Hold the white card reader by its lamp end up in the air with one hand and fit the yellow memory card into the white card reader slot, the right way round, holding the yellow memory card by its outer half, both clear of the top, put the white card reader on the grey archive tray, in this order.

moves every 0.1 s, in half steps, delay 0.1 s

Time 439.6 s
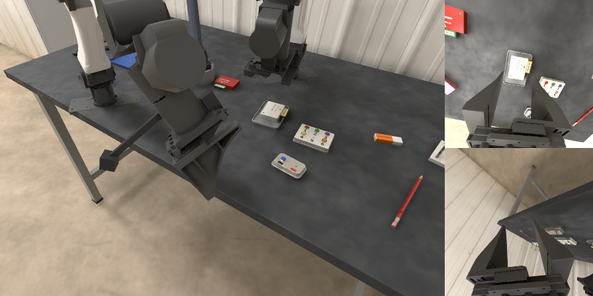C544 R498579315562572470478553582055 L539585405513597521590497457058

hold
hold
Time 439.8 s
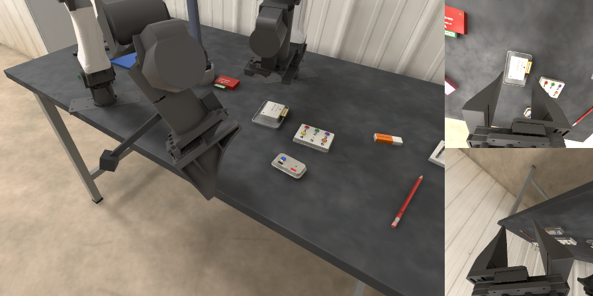C544 R498579315562572470478553582055 L539585405513597521590497457058

hold
hold
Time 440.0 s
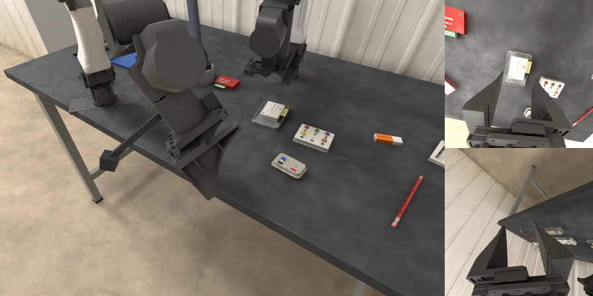C544 R498579315562572470478553582055 L539585405514597521590497457058

hold
hold
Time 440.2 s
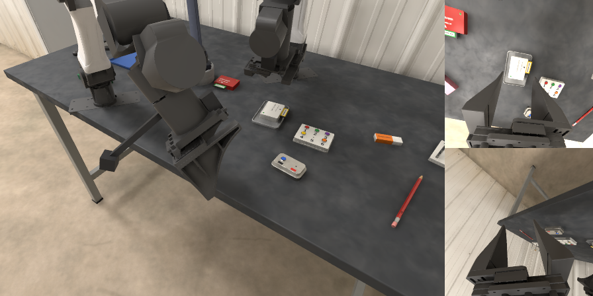C544 R498579315562572470478553582055 L539585405514597521590497457058

hold
hold
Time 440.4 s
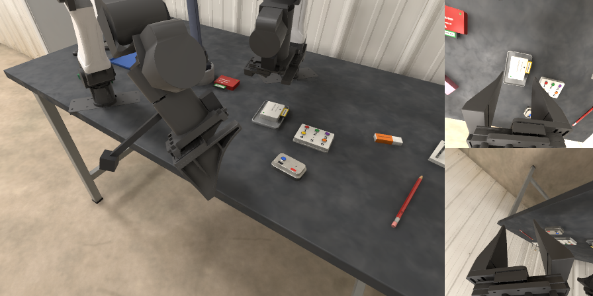C544 R498579315562572470478553582055 L539585405514597521590497457058

done
